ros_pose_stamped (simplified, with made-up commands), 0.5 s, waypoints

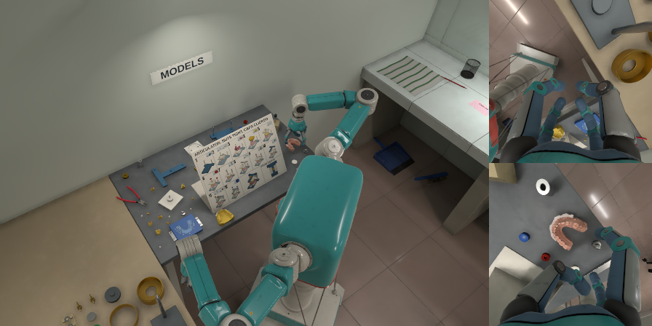R 244 -474 80, -1 0 -100, -86 51 1, 19, tips 0 23 84, 53 0 124, 0 56 123, -53 0 123. L 329 392 164, -1 0 -100, 42 91 0, 26, tips 0 20 123, 20 0 123, 0 -20 123, -20 0 123. Base. Camera -39 863 1474, 24 -60 -77, -92 -40 2
right_pose: {position: {x: 0.2436, y: -0.4738, z: 0.0796}, orientation: {x: 0.496, y: -0.869, z: -0.004, w: 0.005}}
right_gripper: {position: 0.0192}
right_thumb: {thumb_x: 0.0000, thumb_y: 0.0234, thumb_z: 0.0839}
right_index: {index_x: 0.0528, index_y: 0.0000, index_z: 0.1236}
right_middle: {middle_x: 0.0000, middle_y: 0.0560, middle_z: 0.1232}
right_ring: {ring_x: -0.0530, ring_y: 0.0000, ring_z: 0.1234}
left_pose: {position: {x: 0.3292, y: 0.3921, z: 0.1637}, orientation: {x: -0.214, y: -0.977, z: 0.000, w: 0.003}}
left_gripper: {position: 0.0263}
left_thumb: {thumb_x: 0.0000, thumb_y: 0.0200, thumb_z: 0.1230}
left_index: {index_x: 0.0198, index_y: 0.0000, index_z: 0.1229}
left_middle: {middle_x: 0.0000, middle_y: -0.0197, middle_z: 0.1229}
left_ring: {ring_x: -0.0198, ring_y: 0.0000, ring_z: 0.1228}
base: {forward: 0.0000, left: 0.0000, turn_left: 0.000}

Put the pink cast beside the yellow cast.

right_pose: {position: {x: 0.2436, y: -0.4738, z: 0.0716}, orientation: {x: 0.495, y: -0.869, z: -0.004, w: 0.005}}
right_gripper: {position: 0.0200}
right_thumb: {thumb_x: 0.0000, thumb_y: 0.0224, thumb_z: 0.0829}
right_index: {index_x: 0.0529, index_y: 0.0000, index_z: 0.1235}
right_middle: {middle_x: 0.0000, middle_y: 0.0564, middle_z: 0.1231}
right_ring: {ring_x: -0.0531, ring_y: 0.0000, ring_z: 0.1234}
left_pose: {position: {x: 0.3287, y: 0.3921, z: 0.1627}, orientation: {x: -0.214, y: -0.977, z: 0.000, w: 0.003}}
left_gripper: {position: 0.0266}
left_thumb: {thumb_x: 0.0000, thumb_y: 0.0200, thumb_z: 0.1232}
left_index: {index_x: 0.0200, index_y: 0.0000, index_z: 0.1230}
left_middle: {middle_x: 0.0000, middle_y: -0.0200, middle_z: 0.1230}
left_ring: {ring_x: -0.0201, ring_y: 0.0000, ring_z: 0.1230}
base: {forward: -0.0003, left: 0.0000, turn_left: 0.000}
